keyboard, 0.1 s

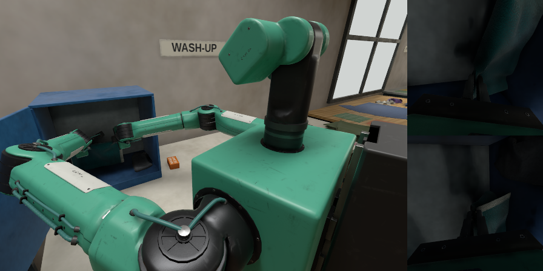R -451 417 935, -53 50 68, 32 87 -39, 9. L -608 416 850, -53 49 70, 31 87 -38, 7. Base. Camera 607, 0 38 92, 100 0 0

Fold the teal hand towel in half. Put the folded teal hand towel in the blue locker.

R> d4 f6 s7 k1 l1 x4 L> d4 f6 s8 k1 l1 x3
